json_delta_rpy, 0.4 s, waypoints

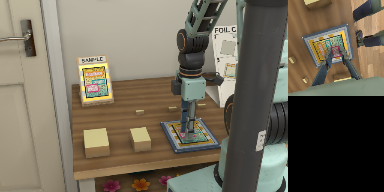R 332 -36 834, 0 0 -100, -97 23 0, 30. Camera -383 443 1355, 82 -38 -43, -43 -90 0

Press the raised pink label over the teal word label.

{"arm": {"position": {"x": -0.5, "y": 0.0, "z": 2.9}, "grip": 0.32}}
